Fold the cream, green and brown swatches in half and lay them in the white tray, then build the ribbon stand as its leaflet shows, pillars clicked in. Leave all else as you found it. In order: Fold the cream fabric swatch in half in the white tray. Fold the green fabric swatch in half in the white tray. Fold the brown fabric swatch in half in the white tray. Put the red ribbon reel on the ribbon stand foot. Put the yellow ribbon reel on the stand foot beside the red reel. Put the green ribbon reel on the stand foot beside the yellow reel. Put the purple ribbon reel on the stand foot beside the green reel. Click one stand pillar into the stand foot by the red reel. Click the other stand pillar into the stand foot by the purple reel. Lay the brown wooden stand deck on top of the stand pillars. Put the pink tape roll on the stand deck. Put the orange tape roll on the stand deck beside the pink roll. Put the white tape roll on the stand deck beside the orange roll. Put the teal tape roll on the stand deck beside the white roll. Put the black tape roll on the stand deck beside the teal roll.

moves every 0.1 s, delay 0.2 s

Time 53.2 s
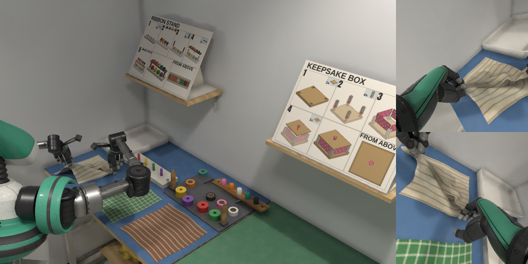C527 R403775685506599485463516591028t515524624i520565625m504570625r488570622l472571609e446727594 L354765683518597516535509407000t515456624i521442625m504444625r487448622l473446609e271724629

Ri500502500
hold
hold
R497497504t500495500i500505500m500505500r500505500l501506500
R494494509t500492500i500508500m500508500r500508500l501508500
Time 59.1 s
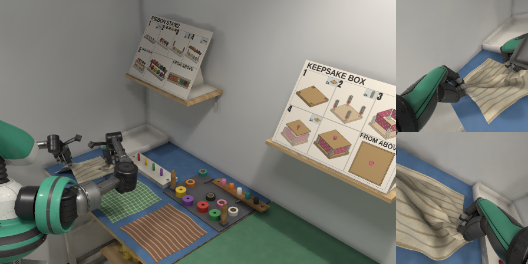C527 R393780707500600499459501591000t515535622i519547624m506547625r488547622l472549609e432732606 L354765683518597516535509407000t515456624i521442625m504444625r487448622l473446609e271724628

R500501500t504529487i499483492
R500498501t504530486i499482491
R500493502
R499487503
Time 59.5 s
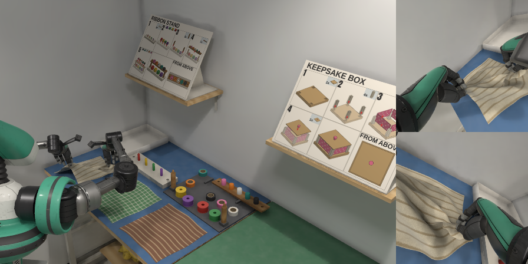C527 R393780707500600498459502591000t516536623i521547625m507547626r488547622l472549609e432732606 L354765683518597516535509407000t515456624i521442625m504444625r487448622l473446609e271725629

R499484504500501500500
R498483505500502500500
R497484505501503500500
R498485506501503500500
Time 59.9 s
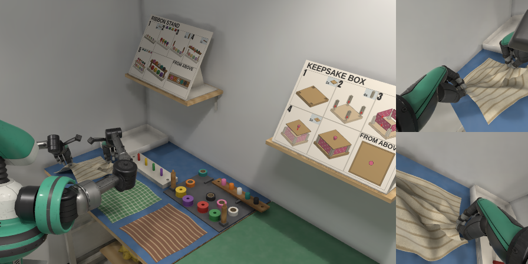C527 R392774708500600498460502592000t516536623i521548625m507547626r488547622l472549609e430730607 L354765683518597516535509407000t515456624i521442625m504444625r487448622l473446609e271724629

R498485506500503500500
R498485506500503500500
R498488504
R499491503
